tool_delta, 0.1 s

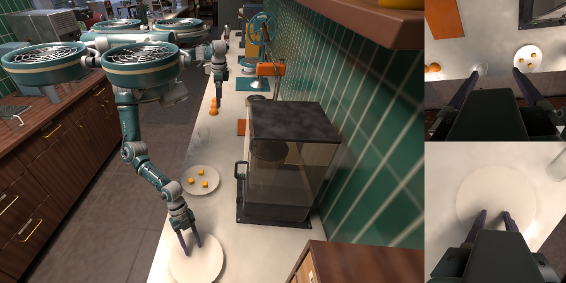R -93 772 344, 28 85 -46, -85 -1 -53, 40. L 20 458 875, 0 100 0, -11 0 -99, 80. Camera 798, -2 63 78, 100 3 0

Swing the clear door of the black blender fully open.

R482496493500499500501 L500499500
